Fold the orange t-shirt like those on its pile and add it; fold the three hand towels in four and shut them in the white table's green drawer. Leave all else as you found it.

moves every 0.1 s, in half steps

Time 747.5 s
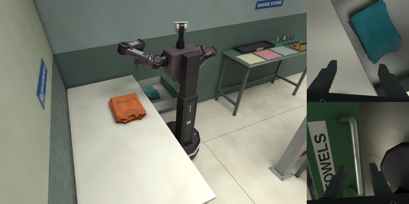C537 R558803723424557469553582522037e651697732 L461731704500600500599500488067e434646637

hold
hold
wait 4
R485510492
R468522484
R460528481
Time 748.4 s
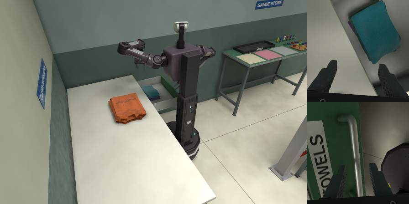C537 R554805722424557468553582522037e648700733 L461731704500600500599500488067e434646637

R464526484502498499500
R480514490
hold
R501500497
hold
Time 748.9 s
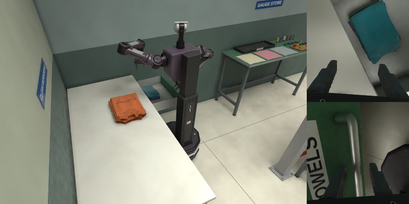C537 R549809720425558468553582523037e644704734 L461731704500600500599500488067e434646637

R500498500500500500492
R500498500
hold
hold
hold
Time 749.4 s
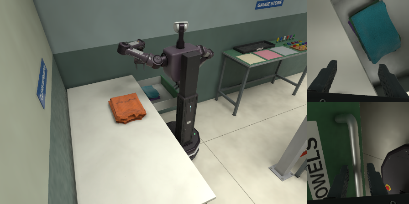C537 R549809720425558468553582523029e644704734 L461731704500600500599500488067e434646637

R501500497500500500492
hold
R502498499500500500492
hold
R502500499500502500495
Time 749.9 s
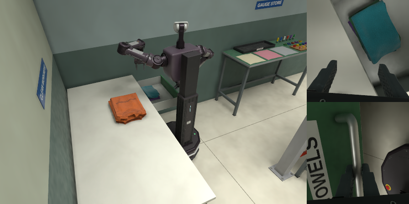C537 R549808720425557468553582522012e644704734 L461731704500600500599500488067e434646637

hold
R502500499500500500500
hold
R502500499500500500495
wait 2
R496500497
R486500493
R469500486
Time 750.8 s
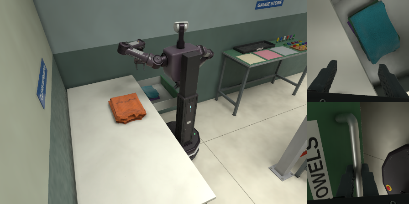C537 R548808719424557468553582522012e644704734 L461731704500600500599500488067e434646637

R455500479
R448500478
R447500476
R448500478
R448500478
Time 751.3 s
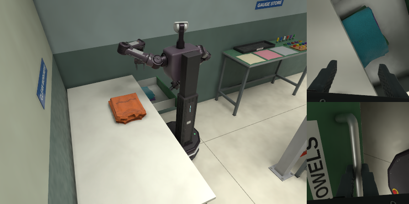C537 R535808713425557468553582522012e637709735 L461731704500600500599500488067e434646637

R448500478
R449500480
R449500480
R449500480
R447500481
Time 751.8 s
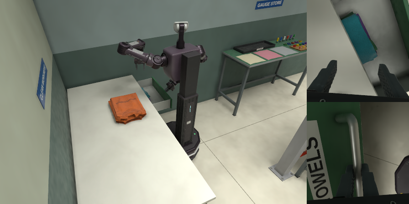C537 R522808708425558468553582522012e629715736 L461731704500600500599500488067e434646637

R449500480
R449500482
R449500482
R448500483
R448500483
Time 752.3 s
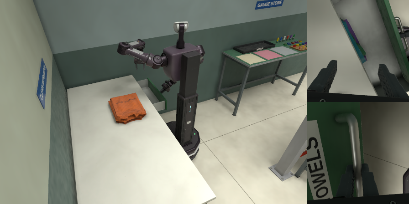C537 R509808703425557468553582522012e619720735 L461731704500600500599500488067e434646637

R448500483
R449500484
R449500484
R449502484
R449502484
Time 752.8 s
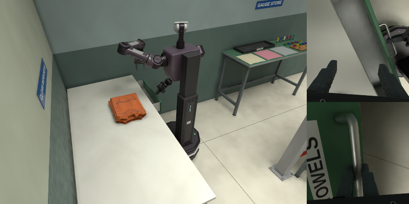C537 R494808696425557468553582522012e608725733 L461731704500600500599500488067e434646637

R449502486
R449502486
R449502486
R449502486
R449502486
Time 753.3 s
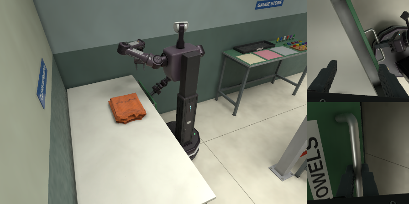C537 R482808691425557467553582522012e597728730 L460731704500600500599500488067e434646637

R456502490
R466502494
R479500499
R491500504
L502498499
hold
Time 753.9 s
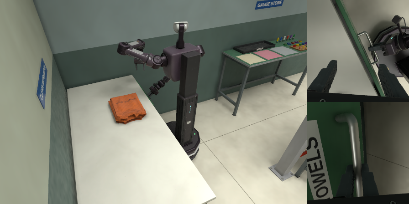C537 R474808688425557467553582522012e590730727 L460731704500600500599500488067e434646637

hold
R496500506
R491500504
R488500503
R487500501
R487500501
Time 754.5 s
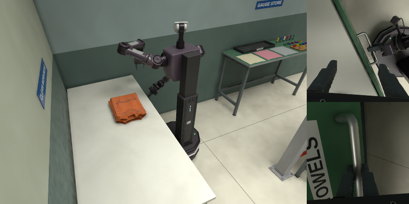C537 R473808688425557467553582522012e588730726 L460731704500600500599500488067e434646637

R487500501
R490500502
R490500502
R487500501
R487500500
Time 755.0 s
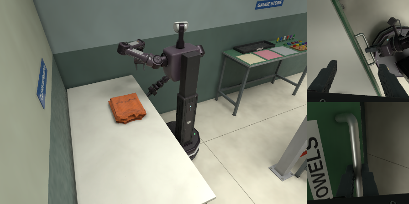C537 R470808686425557467553582522012e586730725 L460731704500600500599500488067e434646637

R487500501
R490500502
R492500502
R492500502
R492500502
